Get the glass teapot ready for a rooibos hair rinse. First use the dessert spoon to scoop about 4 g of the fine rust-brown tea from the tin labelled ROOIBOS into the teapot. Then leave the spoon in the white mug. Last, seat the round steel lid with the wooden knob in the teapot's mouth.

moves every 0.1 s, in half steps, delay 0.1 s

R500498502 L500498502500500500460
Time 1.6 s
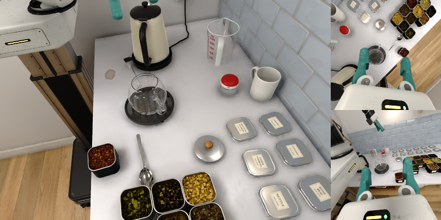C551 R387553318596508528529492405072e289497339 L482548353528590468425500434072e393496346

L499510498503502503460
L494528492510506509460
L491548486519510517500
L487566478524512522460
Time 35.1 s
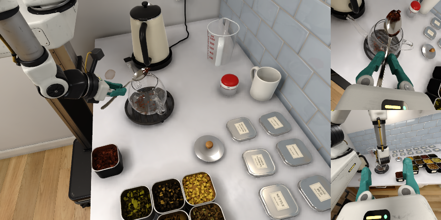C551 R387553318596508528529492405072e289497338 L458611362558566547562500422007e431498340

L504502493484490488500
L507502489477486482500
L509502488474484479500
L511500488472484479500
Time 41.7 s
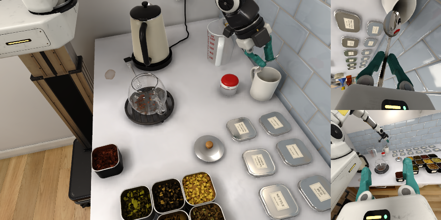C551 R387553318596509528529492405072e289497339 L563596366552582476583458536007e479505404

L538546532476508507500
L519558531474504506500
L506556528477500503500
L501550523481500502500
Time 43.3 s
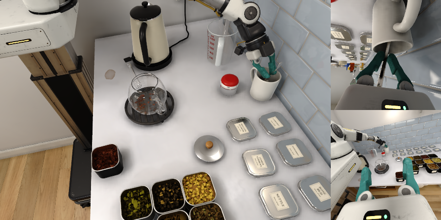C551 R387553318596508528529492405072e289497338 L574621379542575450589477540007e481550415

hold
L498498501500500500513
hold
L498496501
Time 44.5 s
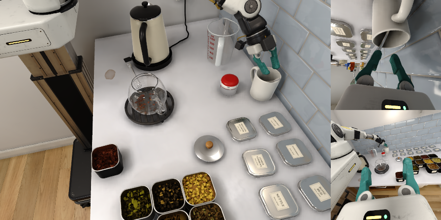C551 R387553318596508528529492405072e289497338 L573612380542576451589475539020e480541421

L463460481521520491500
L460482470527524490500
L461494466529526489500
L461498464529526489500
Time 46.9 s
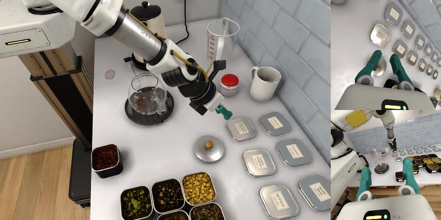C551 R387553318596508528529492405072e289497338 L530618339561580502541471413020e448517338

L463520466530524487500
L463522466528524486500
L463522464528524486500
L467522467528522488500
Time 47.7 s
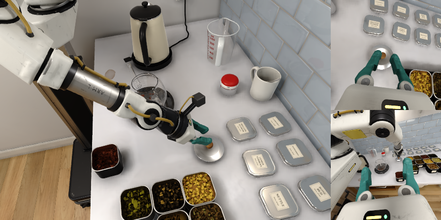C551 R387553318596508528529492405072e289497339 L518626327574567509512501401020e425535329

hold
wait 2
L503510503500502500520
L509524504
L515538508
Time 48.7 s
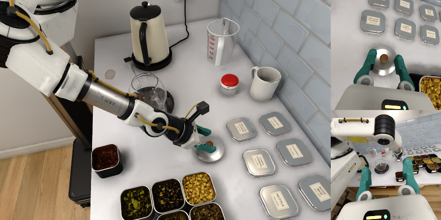C551 R387553318596508528529492405072e289497339 L522635328574567509511500401040e429544331

L503522503
L500510502
hold
hold
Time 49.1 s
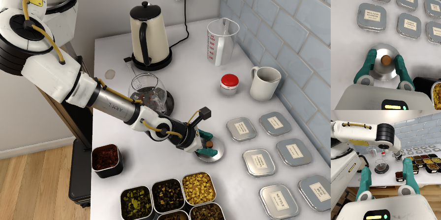C551 R387553318596508528529492405072e289497339 L523641329574567508511500401040e431549332

hold
L500498502500500500474
hold
hold
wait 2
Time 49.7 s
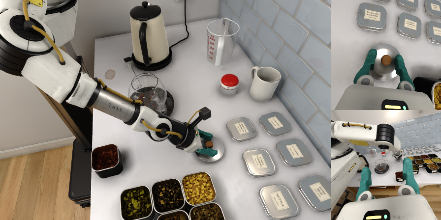C551 R387553318596508528529492405072e289497339 L523641329574567508511500401024e431549332

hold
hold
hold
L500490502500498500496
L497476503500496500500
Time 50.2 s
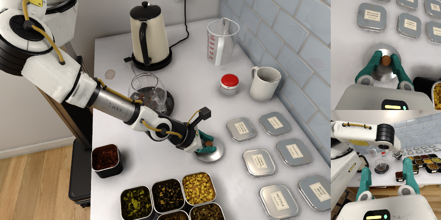C551 R387553318596508528529492405072e289497338 L523640329574567508511500401017e431549332

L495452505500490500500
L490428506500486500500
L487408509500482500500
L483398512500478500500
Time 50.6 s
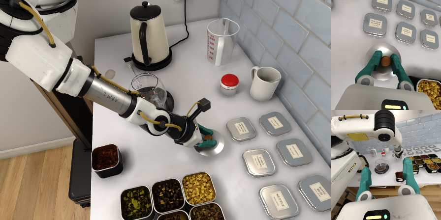C551 R387553318596508528529492405072e289497338 L522630329573567513518500402017e431540331

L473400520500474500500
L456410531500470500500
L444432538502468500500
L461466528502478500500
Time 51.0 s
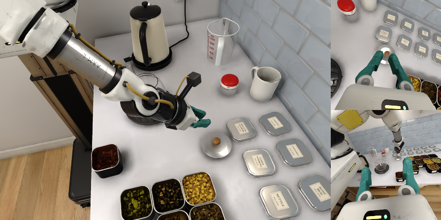C551 R387553318596508528529492405072e289497338 L514610334569567527537499407013e430514333

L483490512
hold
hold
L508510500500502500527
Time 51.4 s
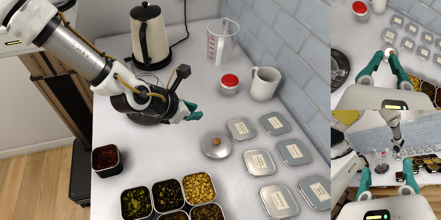C551 R387553318596508528529492405072e289497338 L512609336568567530541500409013e429512333

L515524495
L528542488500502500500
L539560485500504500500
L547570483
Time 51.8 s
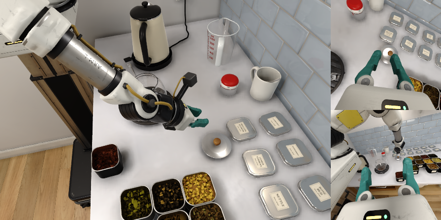C551 R387553318596508528529492405072e289497339 L517617333568567530540500408040e435521332

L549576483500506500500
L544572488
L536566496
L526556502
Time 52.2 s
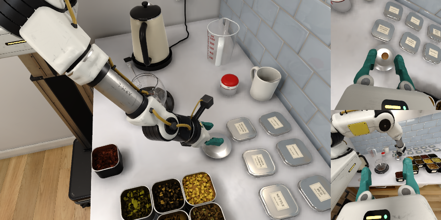C551 R387553318596509528529492405072e289497339 L525630330569567529538501407040e442533334

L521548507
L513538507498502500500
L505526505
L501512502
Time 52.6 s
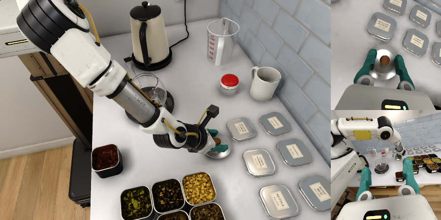C551 R387553318596508528529492405072e289497339 L529640331569567528537500407040e448545337

hold
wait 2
L498498501500500500473
hold
hold
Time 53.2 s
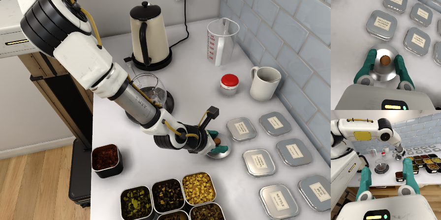C551 R387553318596508528529492405072e289497339 L529641331569567528537500407040e448545337

L500498502
hold
hold
L500500502500500500495
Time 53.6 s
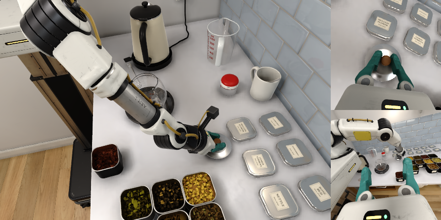C551 R387553318596508528529492405072e289497338 L529641331569567527537500407017e448545337

hold
hold
L500484502
L500470502
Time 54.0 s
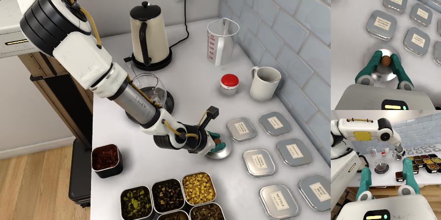C551 R387553318596508528529492405072e289497338 L529640331569567527537500407016e448544337

L500460500
L500462502
L500474502
hold
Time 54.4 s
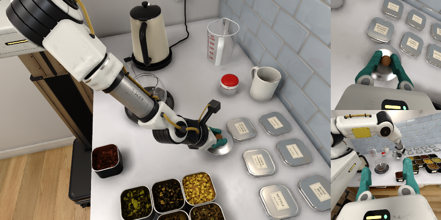C551 R387553318596508528529492405072e289497339 L529634331569567527537500407016e447539336

hold
hold
hold
L493480504500498500500
L488458507500494500500
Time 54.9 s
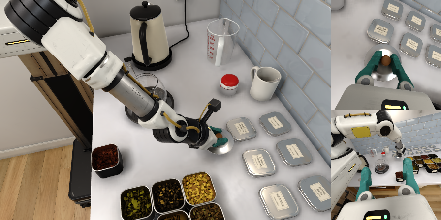C551 R387553318596508528529492405072e289497339 L529632331569567528537500407016e446537336

L483428510500490500500
L474408512500486500500
L456402522500480500500
L435412532500478500500
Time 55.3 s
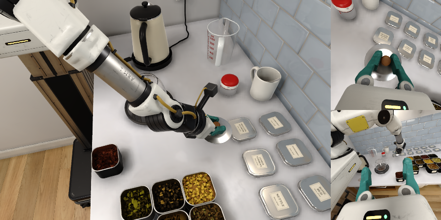C551 R387553318596508528529492405072e289497338 L524616334566567533545499411016e442521335

L414434541500476500500
L400458548502474500500
L393472553502474500500
L391478552502476500500
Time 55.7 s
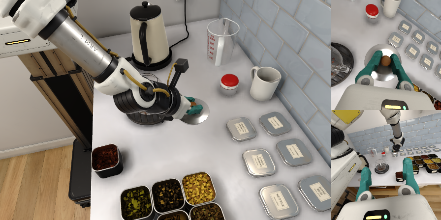C551 R387553318596508528529492405072e289497338 L505606343560567543559499419016e430507335

L395482551502478500500
L402482549502478500500
L425486538501484502500
L449490525501488502500
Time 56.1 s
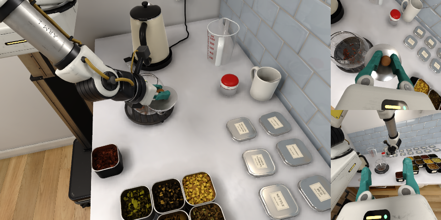C551 R387553318596508528529492405072e289497338 L488603351555567550568499427016e422501337

L474496514
hold
hold
hold
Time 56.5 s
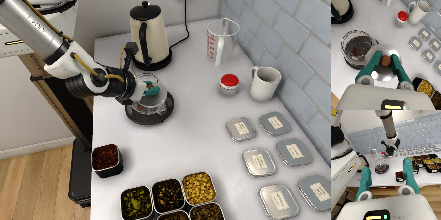C551 R387553318596508528529492405072e289497338 L483602353552567553571500430016e420499338

hold
L494498517500500498500
L487498536503500497500
L479498561506500493500
L473500580511500490500
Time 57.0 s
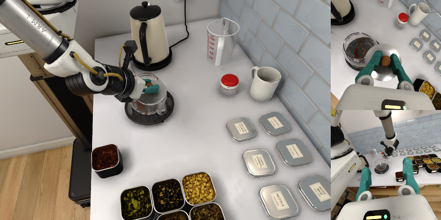C551 R387553318596508528529492405072e289497338 L481602357553566553571500429016e416499338

L469502587511500490500
L470504581511498490500
L480514557508498494500
L490522533505500495500
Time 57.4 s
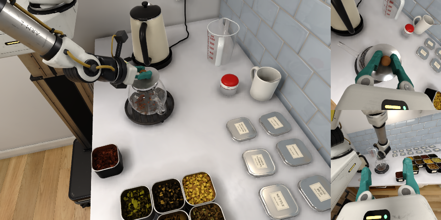C551 R387553318596508528529492405072e289497338 L476603372557559557571500429016e409504336

L497518512
hold
hold
hold
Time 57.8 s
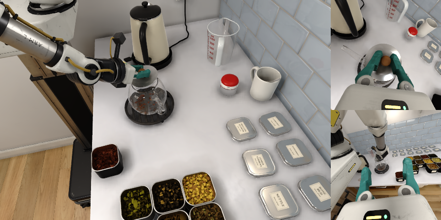C551 R387553318596508528529492405072e289497338 L475606376559556559571500429016e407509334

hold
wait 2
L502500500
hold
hold
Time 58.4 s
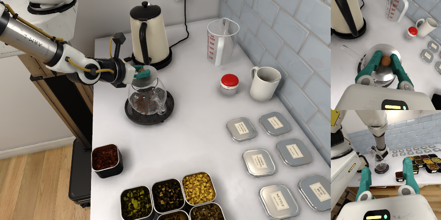C551 R387553318596508528529492405072e289497338 L475606376559556559571500430016e407509334

hold
L500500502
L499504504
L499508504
L498510501
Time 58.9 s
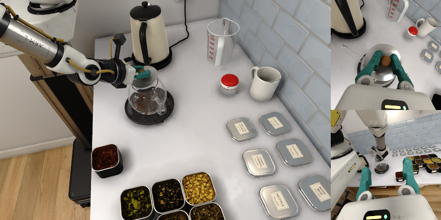C551 R387553318596508528529492405072e289497338 L475607376559556559571500429016e407510334

L498510500
L496508499
L496508499500498502500
L498510501494500507500
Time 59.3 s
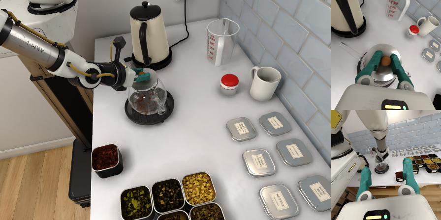C551 R387553318596508528529492405072e289497338 L474609375558556559571500430016e407512333

L501510502489500510500
L503510505487500511500
L504510507487500513500
L504510507487500511500
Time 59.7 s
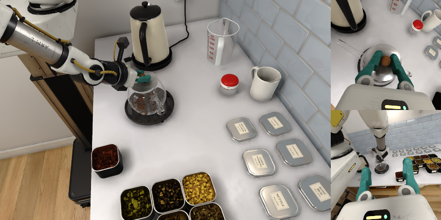C551 R387553318596508528529492405072e289497338 L475611376553565554571500430016e410510333

L503508505492500508500
hold
L501500502500500500500
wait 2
L500500502
hold
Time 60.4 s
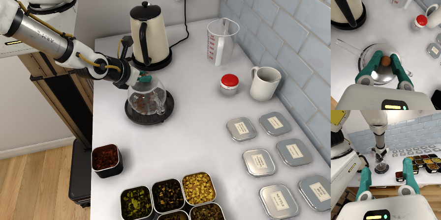C551 R387553318596508528529492405072e289497338 L475612376551568552571500430016e412509333

hold
L500500502500500500529
L500500502500500498500
hold
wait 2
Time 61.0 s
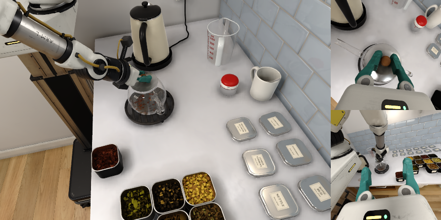C551 R387553318596508528529492405072e289497338 L475612376552568552571500430025e412509333

hold
hold
L496490499
L490476491
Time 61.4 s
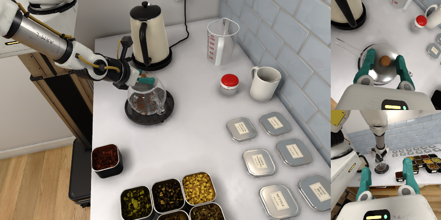C551 R387553318596508528529492405072e289497338 L475612376552568552571500430045e412510333

L478458480
L467442467
L458432459
L453432454
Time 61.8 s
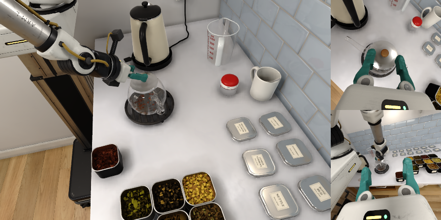C551 R387553318596508528529492405072e289497338 L469601369552568552571499430045e409494342

L458444461
L472462473
L485478484
hold
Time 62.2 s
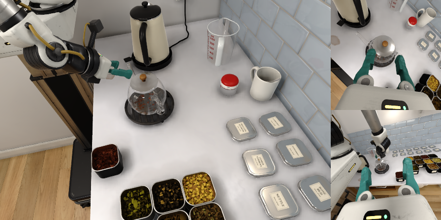C551 R387553318596508528529492405072e289497338 L462593363552568552571499430045e408486349

L500498500502500500500
hold
L499498504
hold
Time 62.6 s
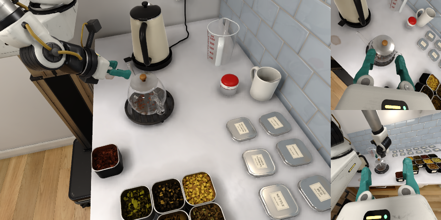C551 R387553318596508528529492405072e289497338 L462592362552568552571500430045e408485350

hold
hold
hold
hold
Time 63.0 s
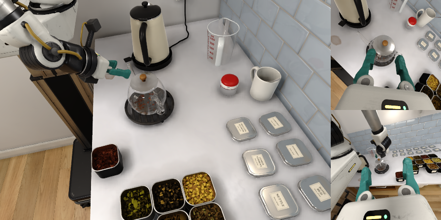C551 R387553318596508528529492405072e289497338 L462592363552568552571500430045e408485350

hold
hold
hold
hold
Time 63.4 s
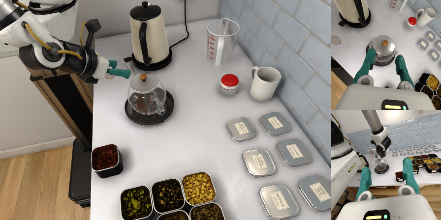C551 R387553318596508528529492405072e289497338 L462592363552568552571500430045e408485350

done
